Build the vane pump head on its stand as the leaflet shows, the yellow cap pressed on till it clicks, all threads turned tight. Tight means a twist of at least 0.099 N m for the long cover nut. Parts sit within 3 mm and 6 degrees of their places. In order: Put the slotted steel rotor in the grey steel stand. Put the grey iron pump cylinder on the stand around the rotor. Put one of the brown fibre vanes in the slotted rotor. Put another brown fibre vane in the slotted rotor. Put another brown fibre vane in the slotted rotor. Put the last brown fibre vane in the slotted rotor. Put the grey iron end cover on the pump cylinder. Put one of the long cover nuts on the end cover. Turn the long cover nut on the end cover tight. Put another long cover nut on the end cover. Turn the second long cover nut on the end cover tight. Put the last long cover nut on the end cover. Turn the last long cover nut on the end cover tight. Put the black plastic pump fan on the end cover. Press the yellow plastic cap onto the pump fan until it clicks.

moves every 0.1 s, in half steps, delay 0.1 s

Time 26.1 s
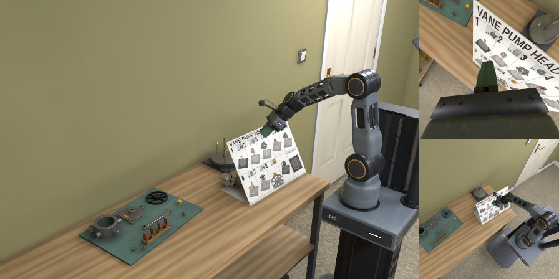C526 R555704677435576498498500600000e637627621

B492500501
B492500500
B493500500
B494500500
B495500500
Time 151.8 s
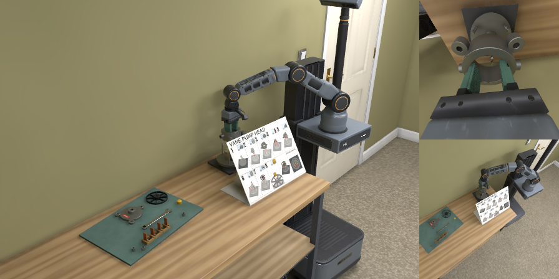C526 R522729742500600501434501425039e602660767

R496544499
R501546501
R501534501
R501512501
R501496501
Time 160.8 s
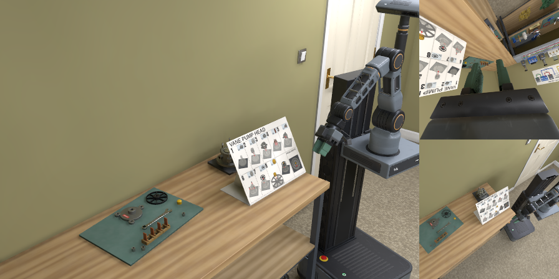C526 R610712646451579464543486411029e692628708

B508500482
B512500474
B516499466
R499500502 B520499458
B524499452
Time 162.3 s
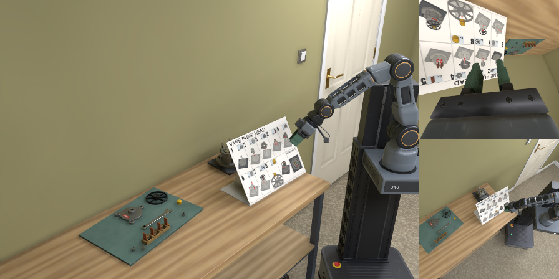C526 R587712673439579498484486402029e691628678

R500500502 B541496417
B541496418
B540497422
B538497426
B536497428
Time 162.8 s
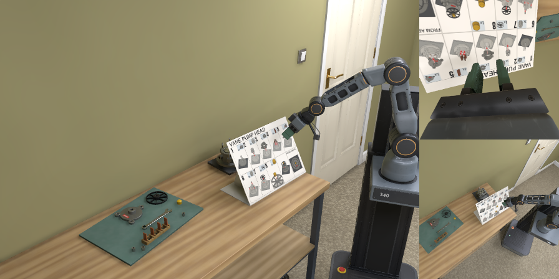C526 R583712690441579517455486412029e683628663

R500500500 B534497431
B532497438
B529498443
B526498450
R500500500 B523498455
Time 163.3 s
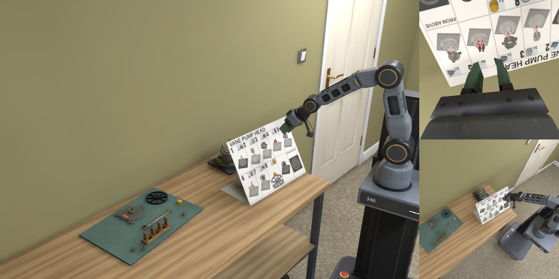C526 R583712704447579531435486425029e673628653

B519498461
B515499469
R500500500 B512499477
B508499483
R499500498 B504499490
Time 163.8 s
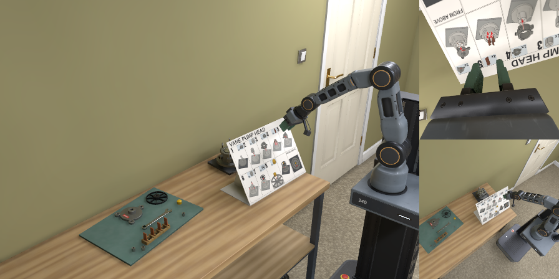C526 R584712711451579537426486434029e667628649

B503499496
B508499498
B516499499
B525499501
B533499505
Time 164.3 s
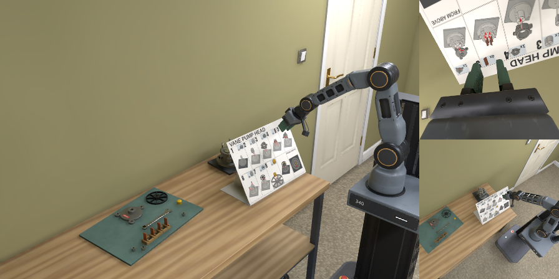C526 R582712709452579538425485435029e664628646

B541500507
B548500508
B554500507
B559501507
B563501507
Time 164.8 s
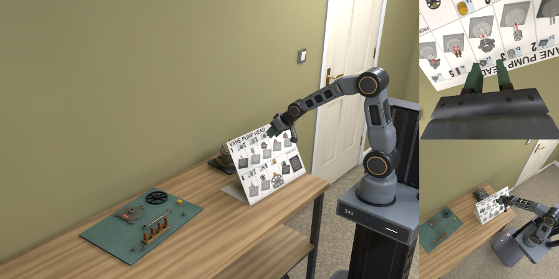C526 R565712691452579538425485436029e648628630

B567501505
B570501503
B571501504
B571501503
B570502502
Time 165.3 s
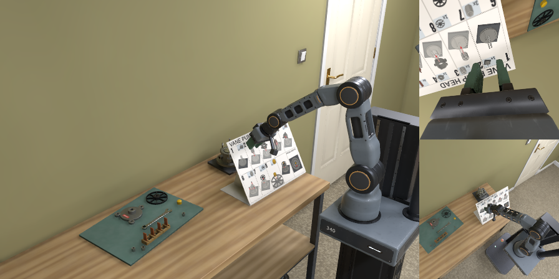C526 R539712663452579538425486435029e624628603

B569502501
B566501499
B562501498
B557501499
B552501499
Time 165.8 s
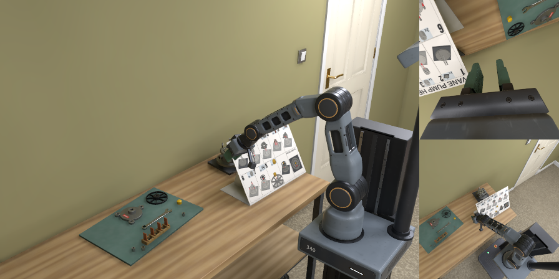C526 R513712634452579538426486434029e595628571

B546501498
B538501498
B530501497
B522501497
B514501497
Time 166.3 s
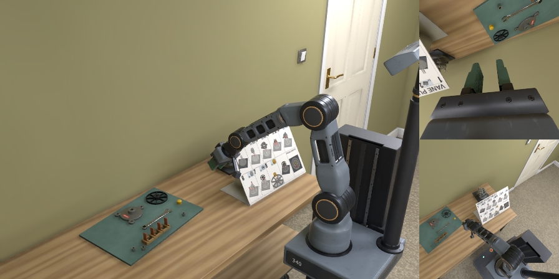C526 R501712621452579538426486435029e584628559

B506501499
hold
hold
hold
hold
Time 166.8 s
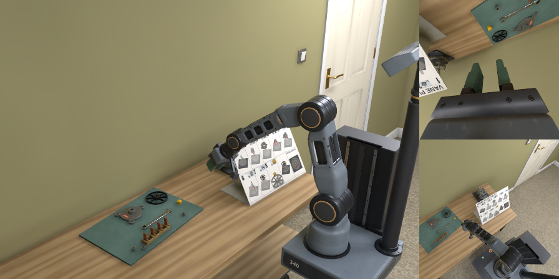C526 R499712620452579538425486435029e581628556

hold
hold
R496484498499500498500 B500500500
R492474496498498497500
R476490488495496491500
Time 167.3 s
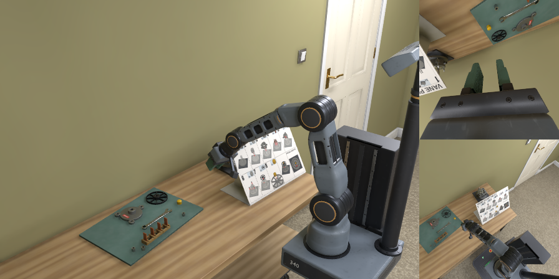C526 R499709619452580537426486435029e581628556

R457520483491492485487
R433558476486490475500
R417584468481486469500
R409596464480484467500
R408596462480484467500
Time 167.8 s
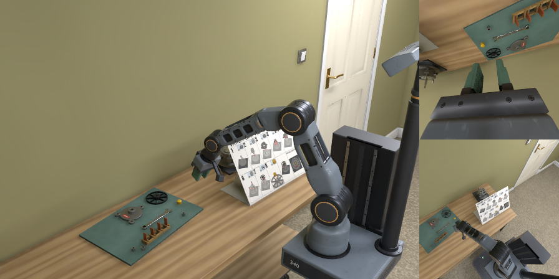C526 R483722613467592523430493429024e567634562

R409596461480484467500
R411596463480484467500
R418594470482486471500
R428588475485488474500
R449570486491492485500
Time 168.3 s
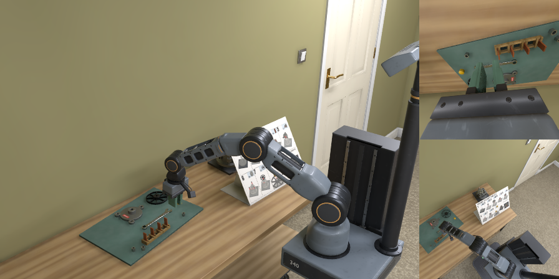C526 R460747604495600503439500421016e537662570

R469552496496496495500
R487526503
hold
hold
hold
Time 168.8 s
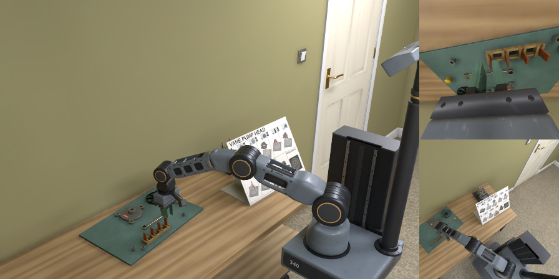C526 R454757603500600500441500419016e528680572

hold
hold
R500500500
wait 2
R498516501499500498500
R497530502
R498536501
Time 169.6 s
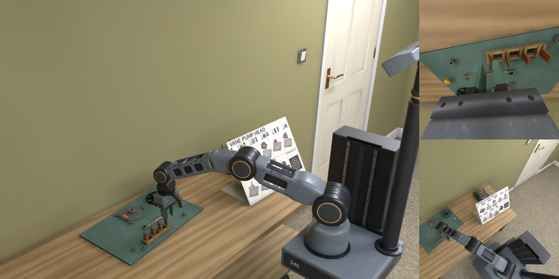C526 R454759603500600500441500419016e528681572

R500530500
R500518500
hold
R500500500
R502500499500502500484
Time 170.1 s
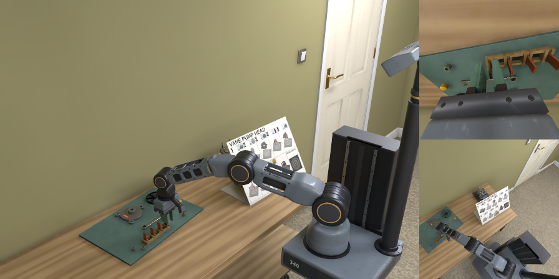C526 R453764603500600500441500419016e527685573

hold
hold
hold
hold
hold
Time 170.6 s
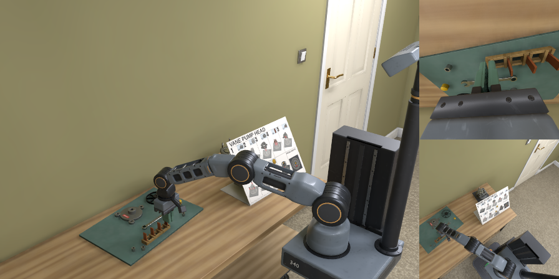C526 R453764603500600500440500420003e527685573

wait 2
R500480500
R500456500
R502426503501500502500
R506408508502502503500
R516396523505506509500
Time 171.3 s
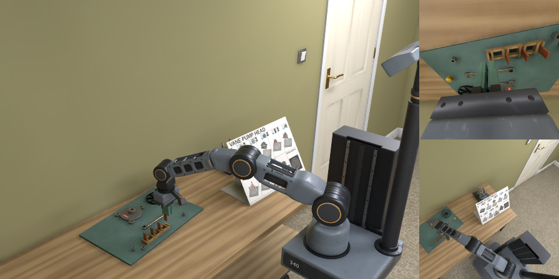C526 R454753604499600500440500420003e528680572

R527394538507512512500
R536396553510516520500
R545402564513518523500
R548404569514520525500
R547404570515522526500
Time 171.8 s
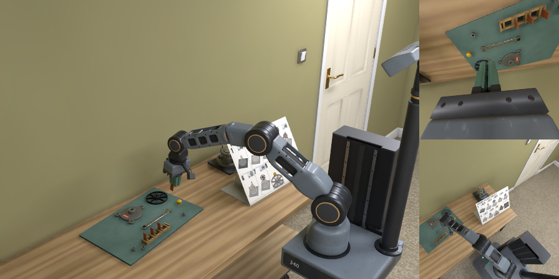C526 R462725617483598510431496428003e541657573

R548404569515522526500
R548402569515520526500
R548402569515520526500
R548404569514522525500
R546408566514520525500
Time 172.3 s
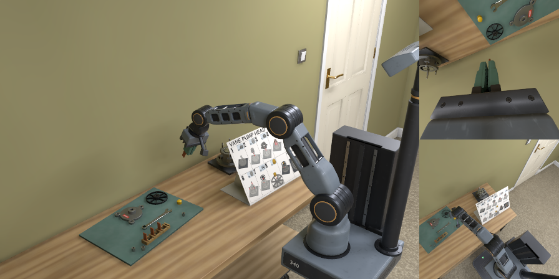C526 R475699635464589529420486442003e559641571

R541416559513518523500
R531436544509514515500
R520460530506508511500
R508482514504504505500
R504494505501502502500
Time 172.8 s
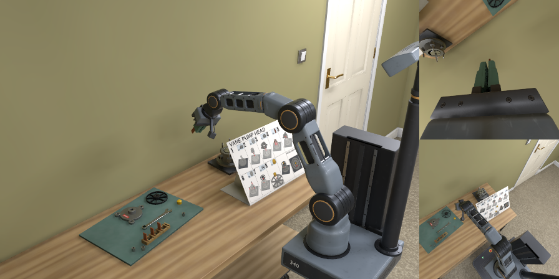C526 R484682648455579541416477451003e568636570

hold
hold
hold
B496500500
B488500500
B480500500
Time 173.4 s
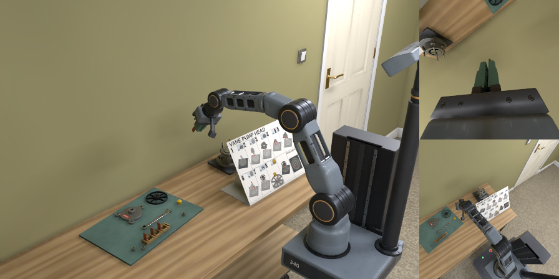C526 R485682649455579542416478451003e569636570

B472500501
B464500501
B456500502
B450500501
B445500501
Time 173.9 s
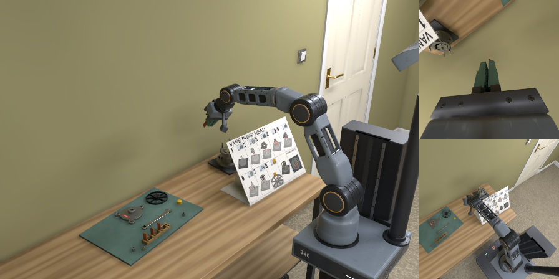C526 R498682663455579541416478451003e580636583

B440500501
B435500501
B432500501
B430500501
B429500501
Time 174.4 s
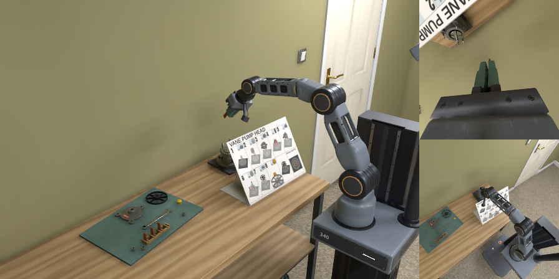C526 R521682688455579541416477451003e603636607

B429500500
B430500500
B432500500
B435500501
B439500501
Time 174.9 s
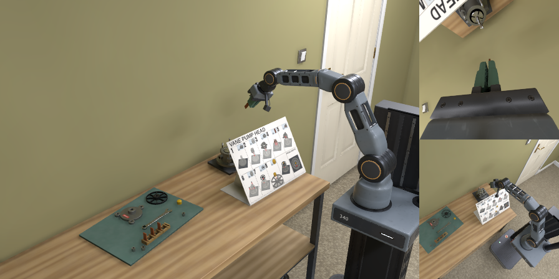C526 R546682715455579541416477451003e628636635

B444500500
B450500500
B457500500
B464500500
B471500500
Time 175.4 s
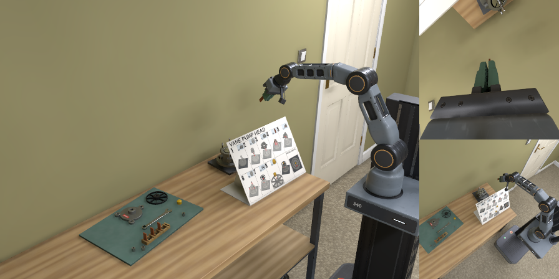C526 R564682735455579541416477451003e648636656

B479500500
B488500500
B495500501
B497500504
B495500511
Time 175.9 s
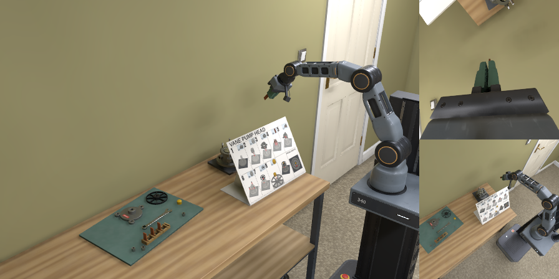C526 R569682740454579541416477450003e655636663

B491500520
R500498500 B487499528
R499500498 B484499535
R499500498 B480499541
B477499547
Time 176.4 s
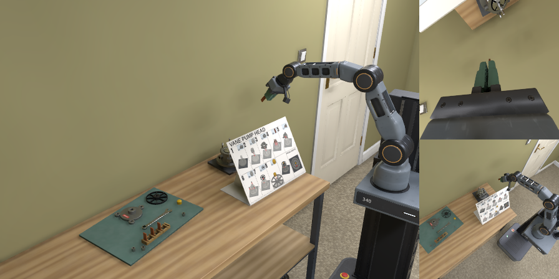C526 R565682733451579536421477443003e657636664

B474498554
B471498560
R499500498 B468498563
B466498567
B465497573
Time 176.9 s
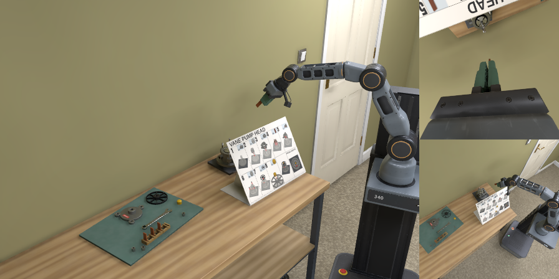C526 R559682716444579525436477427003e663636668

B463497577
B461497578
B460497579
B460497582
B459496583
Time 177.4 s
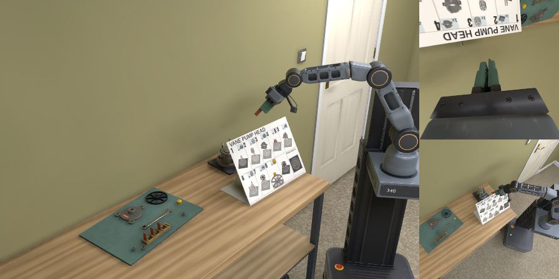C526 R557682688439579505463477410003e671636677

B459496584
R500500500 B459496582
B460496580
B461496578
B463497576
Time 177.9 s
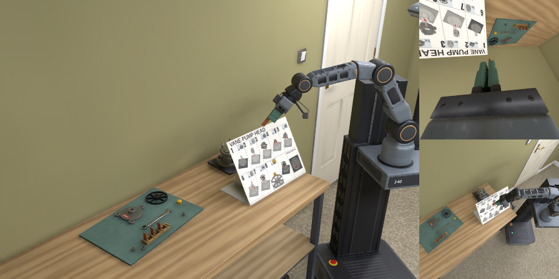C526 R564682661440579486493477403003e676636687

B464497572
B466497569
B468497565
R498500499 B470497559
B473498554
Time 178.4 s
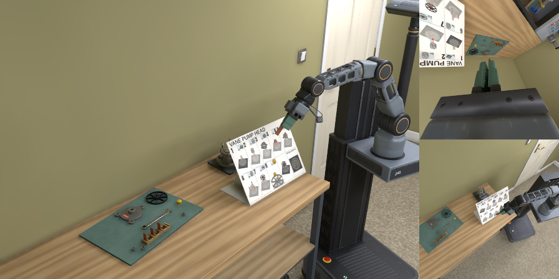C526 R574682644445579472516477404003e677636695

R499500502 B476498547
B479498541
B482498535
R500500500 B486499528
R500500500 B489499521
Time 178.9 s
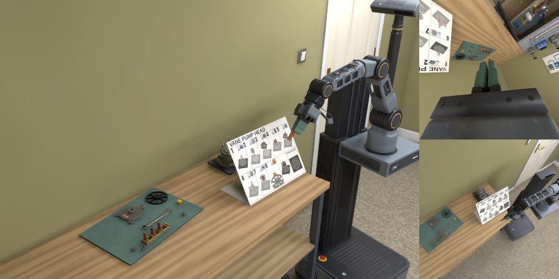C526 R583682633451579464532477408003e676636701

B493499515
R499500501 B497499508
B496499504
B488499503
B476499502
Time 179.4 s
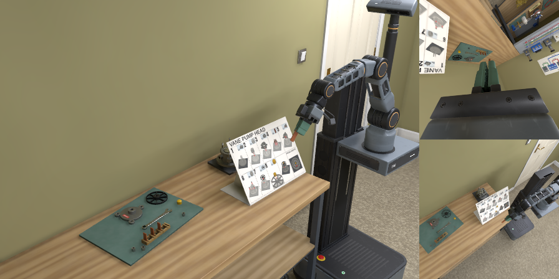C526 R585682632452579462535478409003e675636704

B464499497
B454500493
B446500492
B440500493
B437501495
